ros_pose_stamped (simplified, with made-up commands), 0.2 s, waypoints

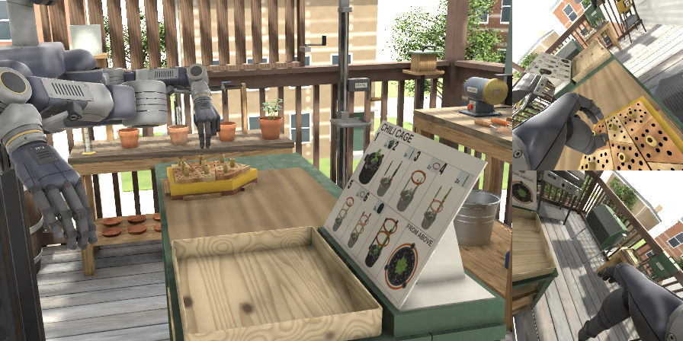R 323 -573 251, 4 -4 -100, 78 -63 5, 96, tips 15 -12 123, 21 106 124, 4 106 125, -13 107 122, -28 104 102. L 400 373 171, 2 -5 -100, -32 95 -5, 24, tips 15 -27 124, 24 -66 125, 6 -66 126, -10 -41 65, -22 -40 58. Base. Camera 657 -1353 559, -5 96 -27, 100 4 -3
right_pose: {position: {x: 0.3229, y: -0.5731, z: 0.2508}, orientation: {x: 0.902, y: 0.430, z: 0.008, w: 0.023}}
right_gripper: {position: 0.0960}
right_thumb: {thumb_x: 0.0149, thumb_y: -0.0121, thumb_z: 0.1231}
right_index: {index_x: 0.0211, index_y: 0.1057, index_z: 0.1242}
right_middle: {middle_x: 0.0040, middle_y: 0.1063, middle_z: 0.1253}
right_ring: {ring_x: -0.0125, ring_y: 0.1067, ring_z: 0.1216}
right_little: {little_x: -0.0281, little_y: 0.1044, little_z: 0.1022}
left_pose: {position: {x: 0.4004, y: 0.3733, z: 0.1715}, orientation: {x: -0.161, y: 0.987, z: -0.024, w: 0.004}}
left_gripper: {position: 0.0241}
left_thumb: {thumb_x: 0.0152, thumb_y: -0.0272, thumb_z: 0.1245}
left_index: {index_x: 0.0235, index_y: -0.0661, index_z: 0.1253}
left_middle: {middle_x: 0.0061, middle_y: -0.0665, middle_z: 0.1257}
left_ring: {ring_x: -0.0097, ring_y: -0.0405, ring_z: 0.0653}
left_little: {little_x: -0.0220, little_y: -0.0402, little_z: 0.0582}
base: {forward: 0.0000, left: 0.0000, turn_left: 0.000}

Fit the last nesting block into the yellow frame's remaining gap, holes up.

right_pose: {position: {x: 0.3229, y: -0.5731, z: 0.2496}, orientation: {x: 0.902, y: 0.431, z: 0.008, w: 0.023}}
left_pose: {position: {x: 0.4096, y: 0.3356, z: 0.1853}, orientation: {x: -0.263, y: 0.965, z: -0.027, w: 0.005}}
left_gripper: {position: 0.0240}
left_thumb: {thumb_x: 0.0153, thumb_y: -0.0269, thumb_z: 0.1245}
left_ring: {ring_x: -0.0098, ring_y: -0.0401, ring_z: 0.0656}
left_little: {little_x: -0.0210, little_y: -0.0393, little_z: 0.0591}
